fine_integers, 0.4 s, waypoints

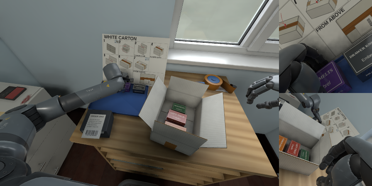R 433 -343 242, 11 15 -98, 54 82 18, 14, tips 17 32 123, 25 61 125, 6 62 124, -14 62 121. L 647 194 30, 3 0 -100, -100 -3 -3, 72, tips 17 -3 123, 28 -92 125, 6 -92 125, -17 -92 121. Base. Camera 128 13 561, 66 11 -74, 16 -99 0
43348,-34317,24225,8725,29414,2665,1360,1707,3161,12338,2481,6149,12471,560,6192,12447,-1395,6233,12063,64699,19365,2998,-22439,21715,-274,7249,1704,-267,12320,2766,-9158,12474,560,-9174,12466,-1662,-9184,12078,0,0,0

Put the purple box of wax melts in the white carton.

43360,-34329,24210,8656,29432,2750,1446,1651,3104,12404,2499,6142,12473,560,6189,12510,-1422,6226,12066,64662,19306,2929,-22442,21717,-287,5260,1704,-1567,12320,2666,-8059,12474,560,-8080,12466,-1562,-7984,12078,0,0,0
